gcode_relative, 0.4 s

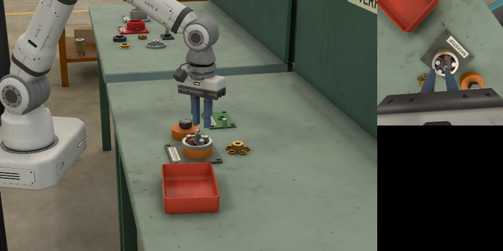R 584 -113 97, 1 0 -100, -93 36 -1, 21. Camera 815 -1568 680, -17 91 -37, 98 18 0

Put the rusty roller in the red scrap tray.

G91 G1 X-22.1 Y-12.7 Z-28.8 A-0.1 B0.1 C-9.3 S21.2
